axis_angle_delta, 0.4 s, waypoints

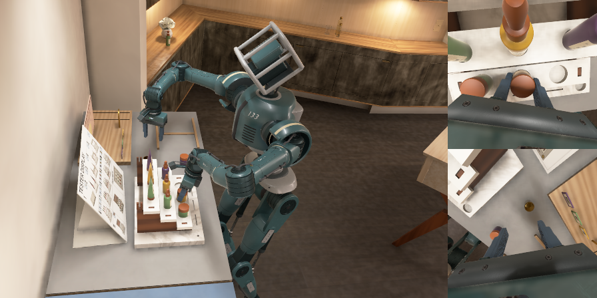R 420 -258 149, 0 0 -100, 77 -64 0, 62. L 395 56 65, 25 -15 -96, -56 -83 -2, 41. Base. Camera 859 1216 1188, -39 -72 -58, -91 41 10

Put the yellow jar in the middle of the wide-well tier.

right position: 0.0 0.0 0.0
left position: 0.2 0.0 -0.1; rotation: 0.25 0.97 0.00 2.5; gripper: 3.1
base: 0.0 0.0 0.0
